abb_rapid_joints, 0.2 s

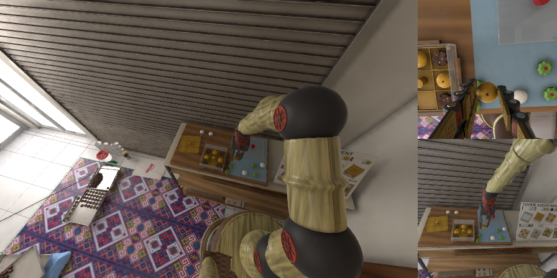R joints -13 10 37 103 -1 30 19, 484 91 121, 0 0 -100, -9 -100 0, 31. Torso joints 301. Base. Camera 34 182 945, 56 9 -82, 15 -99 -1
MoveAbsJ [-12.8,10.0,37.3,103.2,-1.3,30.0,19.1], vmax, fine, tool0;
g_MoveTo 31.4;
Set_torso [301.4];
Set_base [0.0,0.0,0.0];

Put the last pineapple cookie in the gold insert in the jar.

MoveAbsJ [-19.5,10.3,36.9,102.6,-0.7,31.1,25.2], vmax, fine, tool0;
g_MoveTo 29.5;
Set_base [0.1,0.0,0.0];
